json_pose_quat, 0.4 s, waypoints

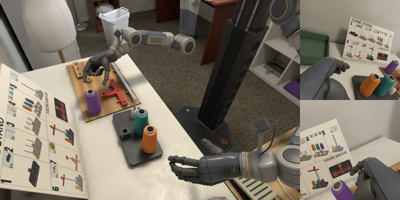R 638 -157 140, 59 55 -59, 68 -74 0, 42, tips 15 8 124, 15 86 125, 7 44 74, -10 40 66, -21 39 60. L 573 298 170, -9 -82 -57, -99 10 0, 96, tips 15 12 123, 21 -106 124, 4 -106 125, -13 -107 122, -28 -104 102. Base. Camera 843 442 663, -44 -53 -72, -79 61 3
{"right": {"position": [0.638, -0.157, 0.140], "rotation": [0.166, -0.831, -0.323, -0.421], "gripper": 0.042, "thumb": [0.015, 0.008, 0.124], "index": [0.015, 0.086, 0.125], "middle": [0.007, 0.044, 0.074], "ring": [-0.010, 0.040, 0.066], "little": [-0.021, 0.039, 0.060]}, "left": {"position": [0.573, 0.298, 0.170], "rotation": [0.344, 0.592, -0.659, 0.311], "gripper": 0.096, "thumb": [0.015, 0.012, 0.123], "index": [0.021, -0.106, 0.124], "middle": [0.004, -0.106, 0.125], "ring": [-0.013, -0.107, 0.122], "little": [-0.028, -0.104, 0.102]}, "base": [0.000, 0.000, 0.000]}

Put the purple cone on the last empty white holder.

{"right": {"position": [0.671, -0.134, 0.099], "rotation": [0.163, -0.831, -0.323, -0.422], "thumb": [0.014, 0.008, 0.124]}}
